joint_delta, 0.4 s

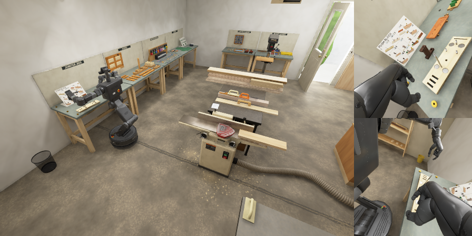R joints 92 37 -80 130 102 -58 16, 241 9 1066, -24 4 -97, 15 99 0, 19, tips 14 23 124, 15 71 125, 7 44 74, -10 40 66, -21 39 59. L joints 73 104 -63 116 108 -60 -17, 339 432 1066, 0 0 -100, -88 48 0, 19, tips 15 -23 124, 15 -71 125, 6 -43 74, -10 -40 66, -22 -40 59. Torso joints 319. Base. Camera -1987 1601 2289, 37 -72 -59, -89 -45 -1

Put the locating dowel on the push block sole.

R485578504511499488460494t500504500i500495500m500500500r500500500l500500500 L501502500502501501500501t501500500i500501500m500500500r500500499l500500500 B500500499
